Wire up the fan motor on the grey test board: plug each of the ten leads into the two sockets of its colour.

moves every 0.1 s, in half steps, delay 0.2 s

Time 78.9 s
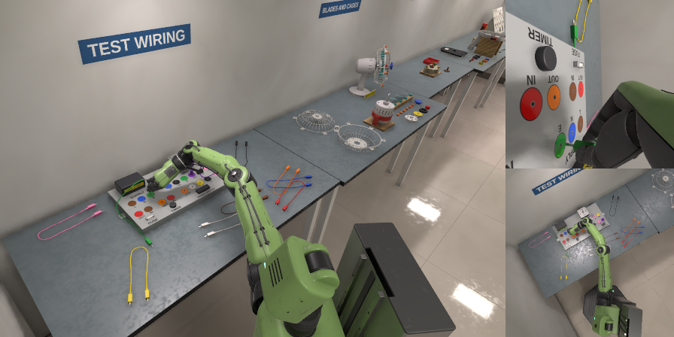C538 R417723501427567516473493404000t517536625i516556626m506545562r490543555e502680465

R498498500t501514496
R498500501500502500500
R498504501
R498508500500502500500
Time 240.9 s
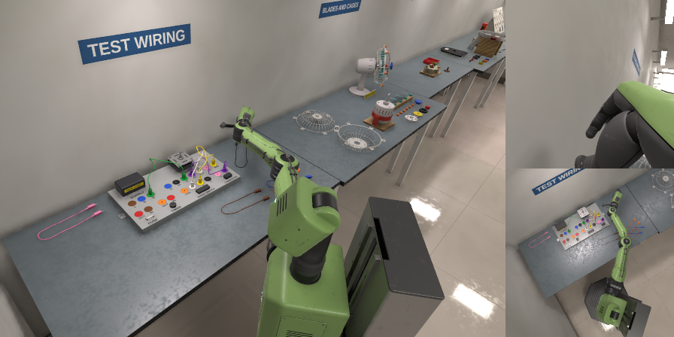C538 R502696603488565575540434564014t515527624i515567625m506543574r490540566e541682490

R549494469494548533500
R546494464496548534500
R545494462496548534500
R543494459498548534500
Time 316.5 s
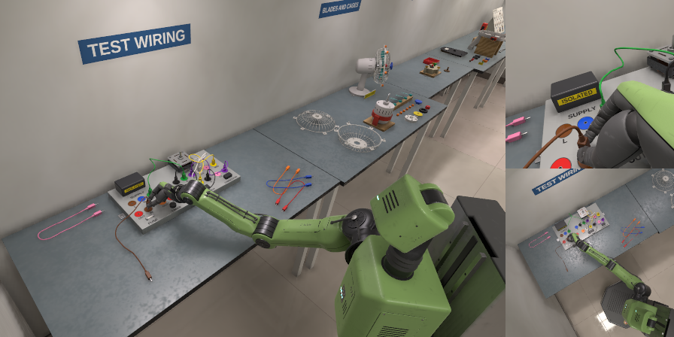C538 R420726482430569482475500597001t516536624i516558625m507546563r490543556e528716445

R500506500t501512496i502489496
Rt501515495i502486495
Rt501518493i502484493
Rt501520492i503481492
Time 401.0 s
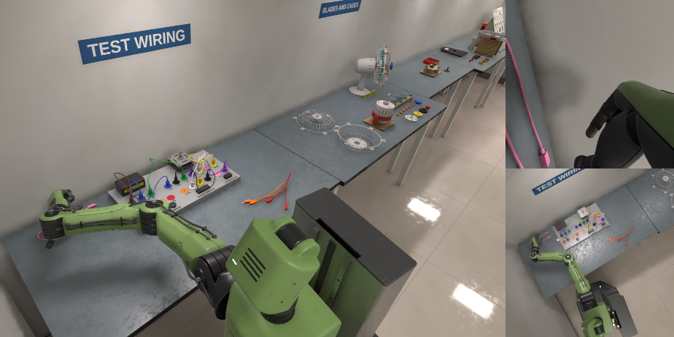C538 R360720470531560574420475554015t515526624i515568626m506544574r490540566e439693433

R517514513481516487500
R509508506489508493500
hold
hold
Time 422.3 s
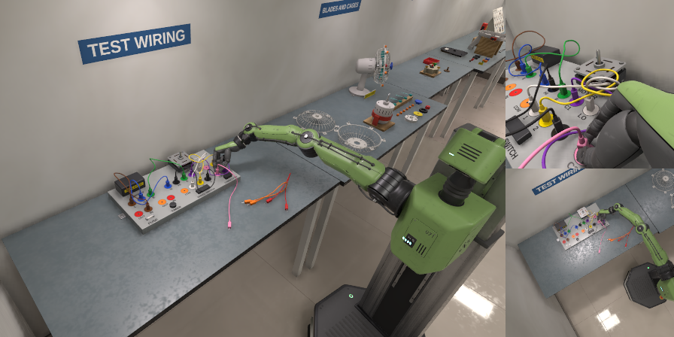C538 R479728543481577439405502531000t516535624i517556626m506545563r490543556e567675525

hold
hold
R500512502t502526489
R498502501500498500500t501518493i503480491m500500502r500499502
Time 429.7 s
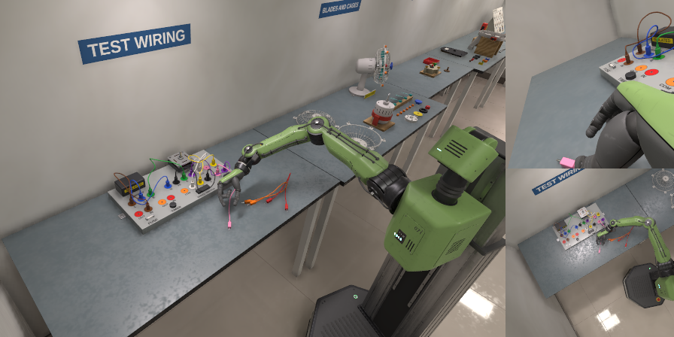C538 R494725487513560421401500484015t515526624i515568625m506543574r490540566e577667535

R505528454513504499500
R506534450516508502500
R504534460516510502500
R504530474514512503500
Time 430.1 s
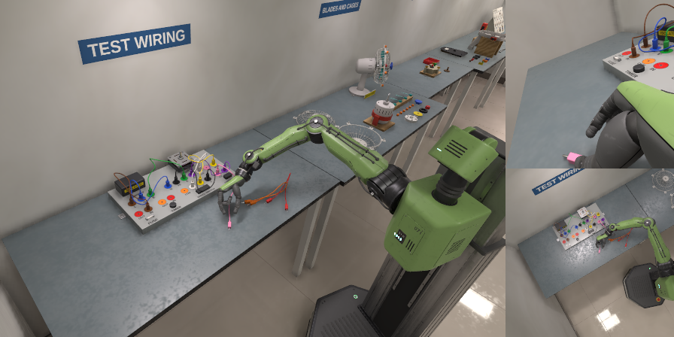C538 R495729479512566426401501486015t515526624i515568625m506543574r490540566e575664534

R504524484510512502500
R502520490508510502500
R501512494506506501500
R501508496
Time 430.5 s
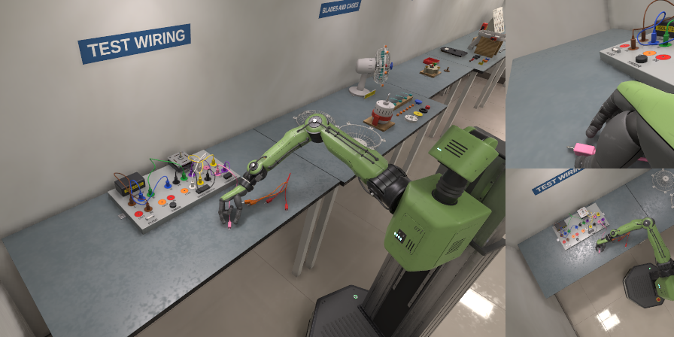C538 R495736474504573431400501495015t515526624i515568625m506543574r490540566e574663533

R500504498502502500500
hold
hold
Rt500504500i500496500
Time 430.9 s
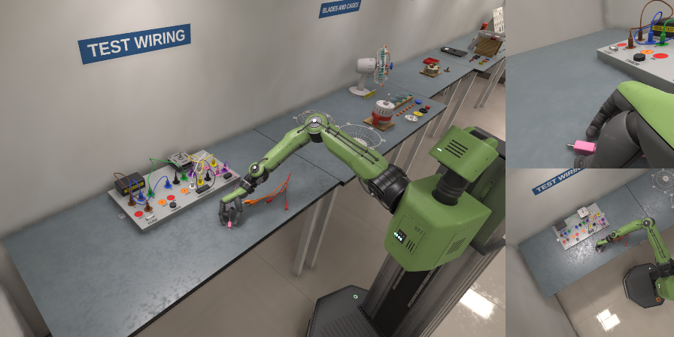C538 R495737474502574433400500497015t515526624i515568625m506543574r490540566e574663533

Rt500505500
R500502498i500496500
Rt499505500i500495500
R502500499t499505500i500495500
Rt499505500i500494500
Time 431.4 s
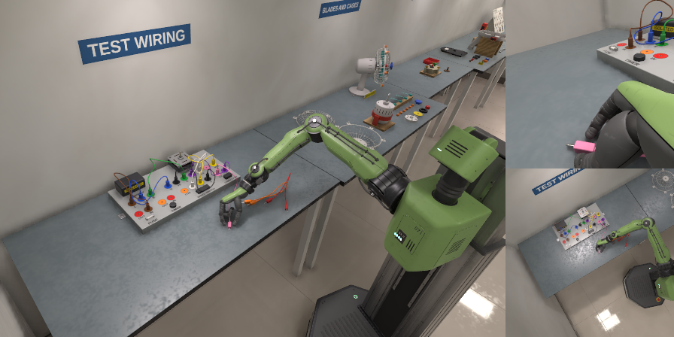C538 R495737474502574433400500497010t516529625i515565625m506543574r490540566e573662533

Rt499505500i500494500
Rt499506500i501494500
Rt499506500i501494500
Rt500507498i501494498r500500499
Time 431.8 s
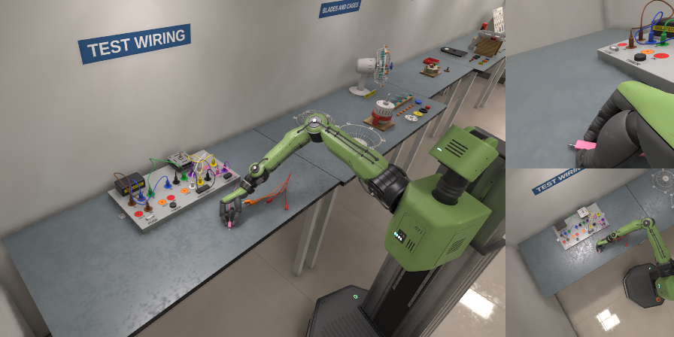C538 R495737474502574433400500497003t516533625i516559626m506544574r490540566e574662533

Rt501517493i503484493m500500497r500500498
Rt502527488i505475488r500500497
Rt502526489m500500497r500500497
Rt501517494i503485494m500500497r500500497
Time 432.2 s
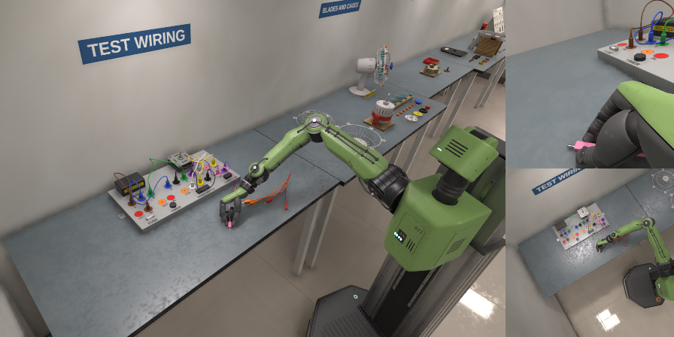C538 R495737474502574433400500497001t516535625i516557626m506544574r490540566e574662533

Rt500513496i502488496m500500497r500500497
Rm500500497r500500497
Rm500500497r500500497
Ri502487495m500500497r500501497
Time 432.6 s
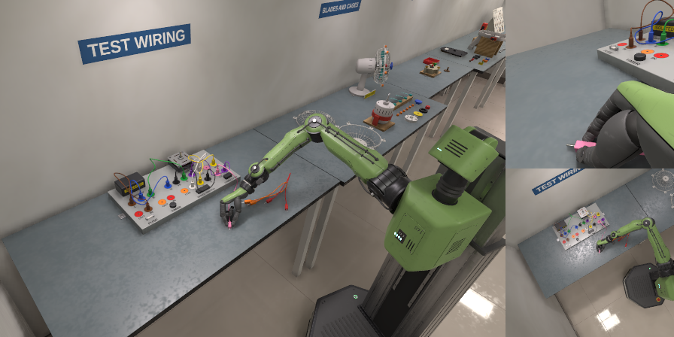C538 R495737474502574433400500497000t516536625i517557626m506544569r490540562e574662533

hold
Rm500500497r500501498
hold
R500500500500498502500
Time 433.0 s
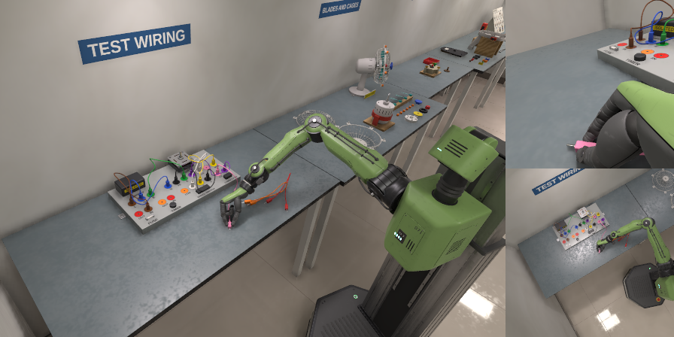C538 R495737474502574433400500497000t516535625i516557626m507544566r490541558e574662533

R498492500498496501500m500501498r500501499
R498482500496492501500
R498470500493486504500
R495458503492482508500r500501499
R487442511494478517500
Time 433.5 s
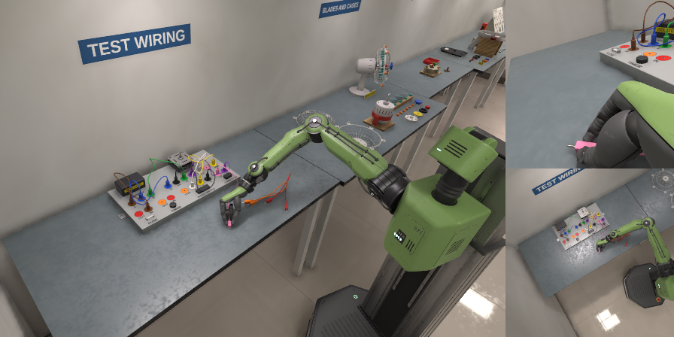C538 R495736474504573432400499494001t516535625i516557626m507545563r490542556e574663533

R476428523500476525500
R464426538510480533500
R455430551517486541500
R450440560522492543500t502515495i503486495
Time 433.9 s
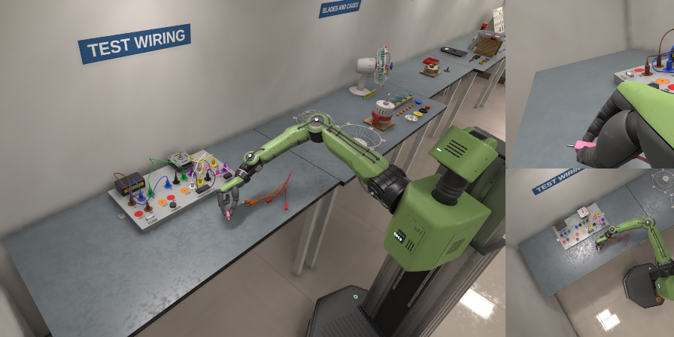C538 R492723476506571430403487478001t516535625i516557626m507545563r490543556e575662534

R447448563529496542500t502517493i503483493
R448456561534502539500t502520492i503481492
R448460559536504538500t502522491i503478490
R450466560538506536500t502520492i504480491
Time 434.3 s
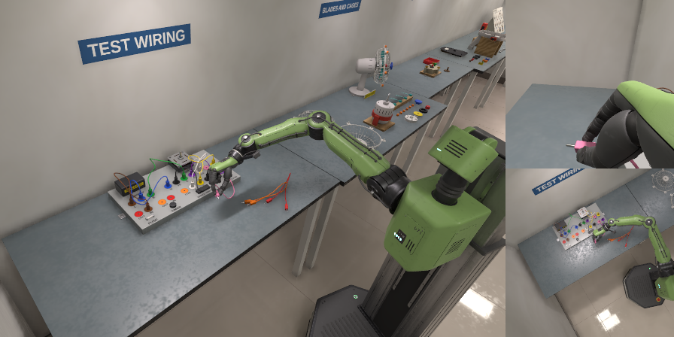C538 R480710489487582444414463466000t516536625i517557626m507545563r490543556e575659533

R453472558539508532500t502522491i504478490
R457476555538510528500t502520492i502480491
R464482547537510524500t502513496i502488496
R472488538533508518500
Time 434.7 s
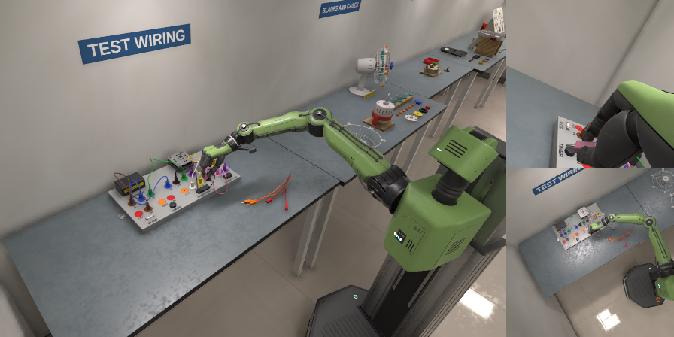C538 R469703504462587469424452457000t516536624i516557625m507545563r490543556e574655532

R478492530526506513500t503512496i497487495
R488496516515504508500
hold
hold
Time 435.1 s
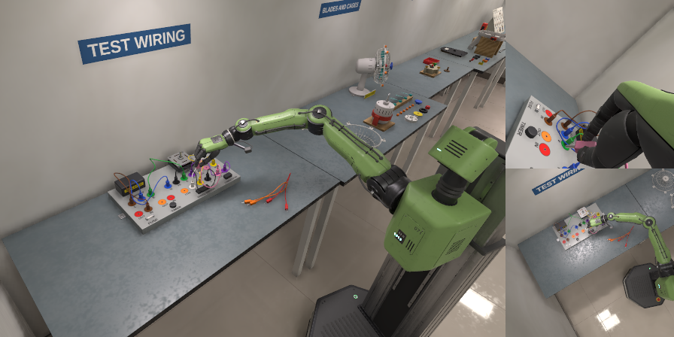C538 R462700514449585493428453449001t516536624i517557626m507545563r490543556e573652530

hold
B500500504
B500500516
B500500528
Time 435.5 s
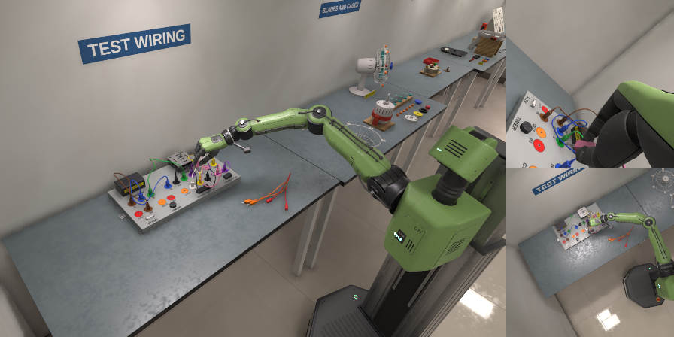C538 R461699514447585495428453449001t517536624i516557626m507545563r490543556e573652530

R499500496 B500500529
B500500516
R501498502
hold
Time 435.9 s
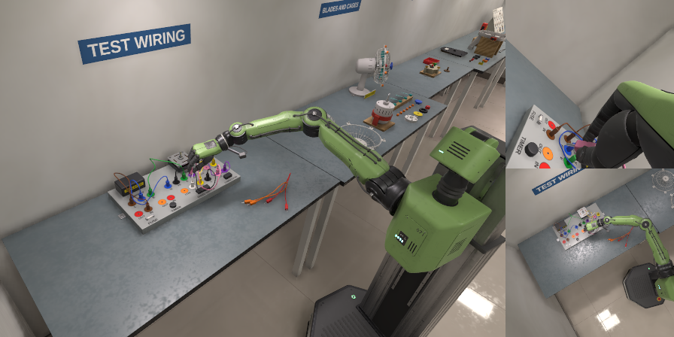C538 R456700501448585492432453444001t517536624i516557626m507545563r490543556e566652525

hold
hold
hold
R501500511502498500500
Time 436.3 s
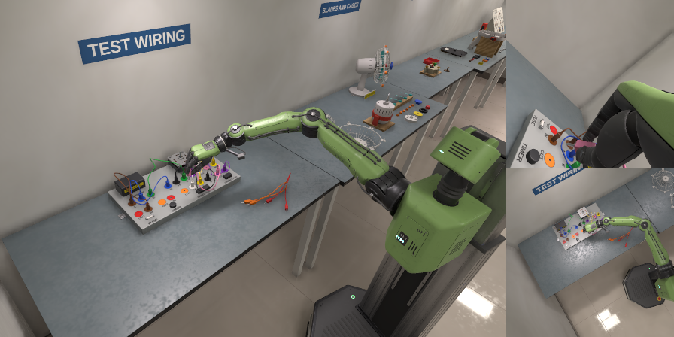C538 R456699500448585491432453444001t517536624i516557626m507545563r490543556e566652524

R504500524504494501500
R509500539505488503500
R513500555509484506500
R517500574517482508500
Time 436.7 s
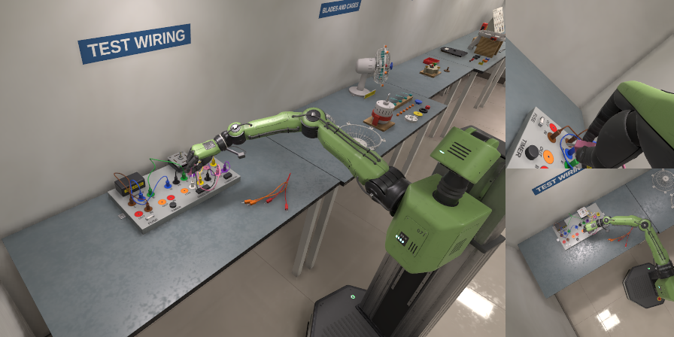C538 R456699503448585492433453442001t517536624i516557626m507545563r490543556e566653525

R520500587524482510500
R522500596530482514500
R524502601535484515500t500515495i503484494
R524514601540488514500t501518493i504481492
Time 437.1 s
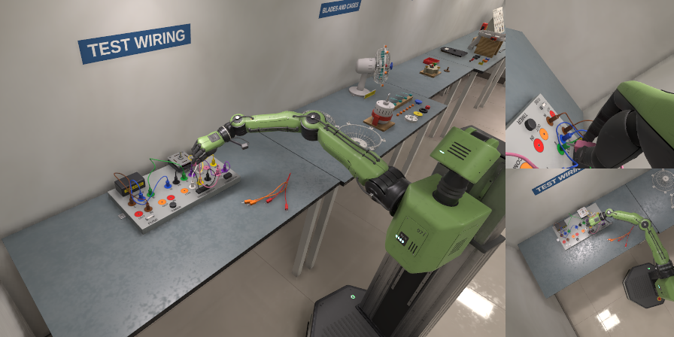C538 R459699518443582494445457429001t517536624i516557626m507545563r490543556e567657527

R524526596542490514500t501520493i504479491
R522550580541492510500t502523491i503476489
R519570558538494505500t503521492i501478490
R511574532530498505500t503518493i503481492
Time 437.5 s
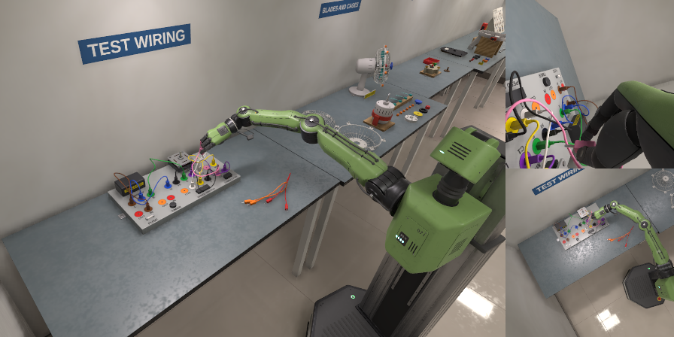C538 R464702541434574510457474413000t516536624i519557626m507545563r490543556e568661528

R505568512517500504500t502512496i502487495
R503550503510504502500
R502534500506504501500
R500518498
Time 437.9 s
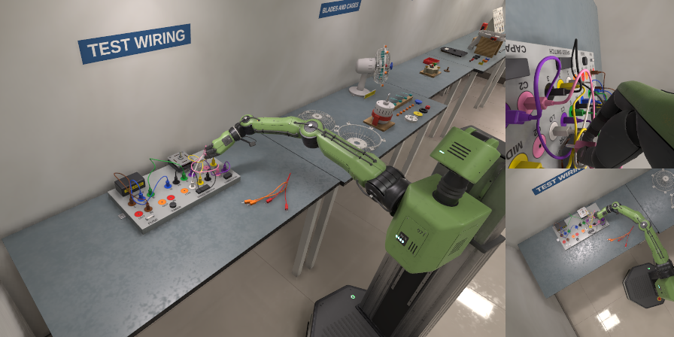C538 R467717550430568524460492409000t516536624i517557626m507545563r490543556e570668530

Rt500513496
hold
hold
hold
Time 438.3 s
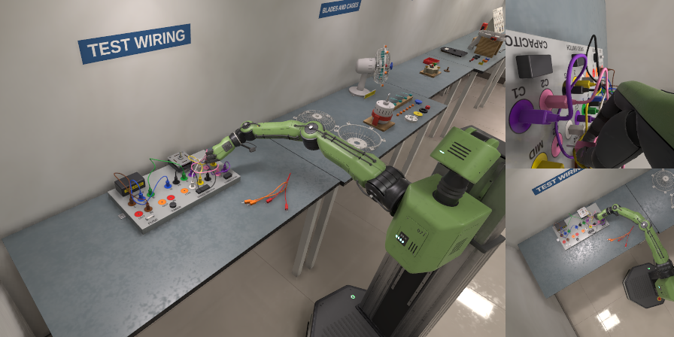C538 R467722550430566527459494409001t516535624i516557625m507545563r490543556e571670530

R500492500
R500482500500496500500
R503472497500490500500
R506466493500486500500
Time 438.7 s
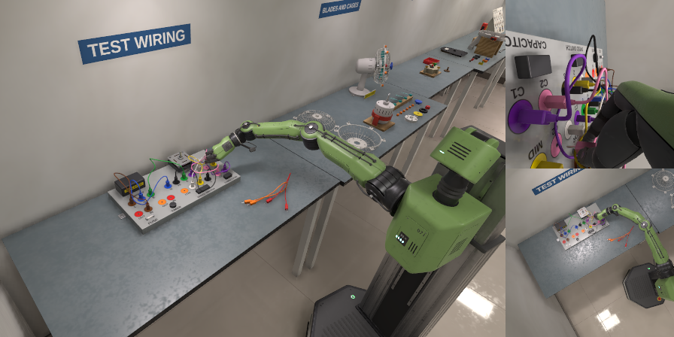C538 R467721550430567527459494409001t515535624i516557625m507545563r490543556e571669530

R507480487500486500500
R509500482500486500500
R507522487500494500500
R503534495500502500500
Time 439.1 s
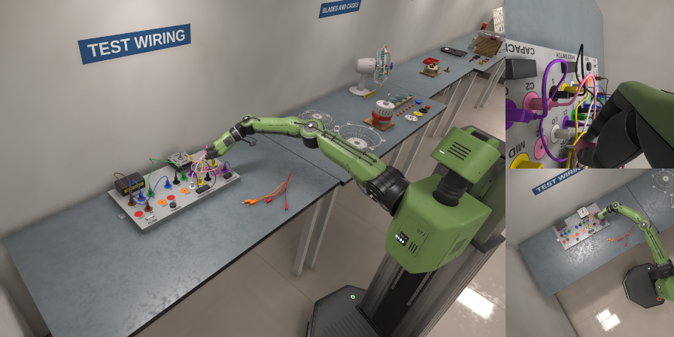C538 R468716548428567521467494406001t515535624i516557625m507545563r490543556e570667530

R500536498500506500500
R500530500500508500500
R497518505500510500500
R493508511500512500500
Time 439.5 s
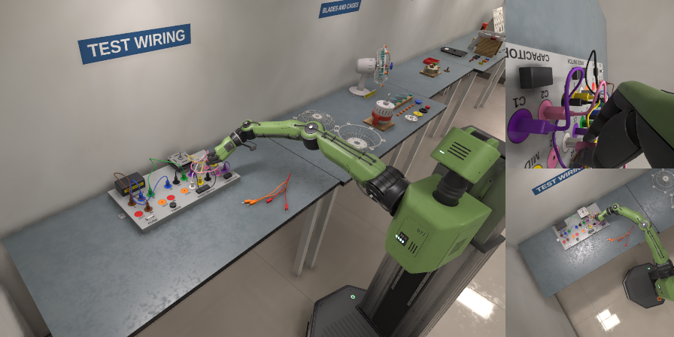C538 R469722547428567520468494405001t515535624i516557625m507545563r490543556e571670530

R491502512500514500500
R491500512500514500500
hold
R500500502
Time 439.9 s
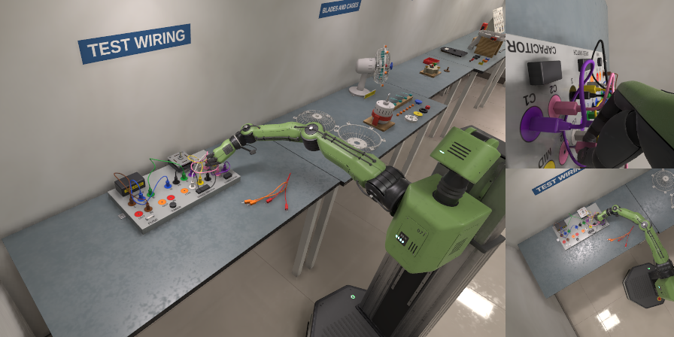C538 R468725549430567527459494409001t515535624i516557625m507545563r490543556e571671531

hold
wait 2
R500502500500502500500
R500504500
R500506500500502500500
